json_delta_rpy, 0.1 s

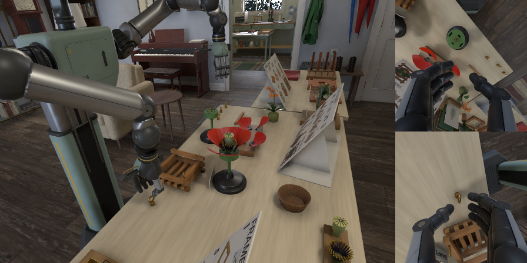R 471 -202 77, -20 6 -98, -94 27 21, 26, tips 0 -23 145, 23 21 146, 0 21 146, -23 21 147. L 527 365 323, 0 -1 -100, -62 78 0, 30, tips 0 25 145, 23 -23 147, 0 -23 147, -23 -23 147. Base. Camera 899 -657 607, -40 79 -48, 91 41 -7

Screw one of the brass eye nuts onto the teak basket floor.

{"right": {"position": {"x": -0.1, "y": 0.1, "z": -3.0}}}
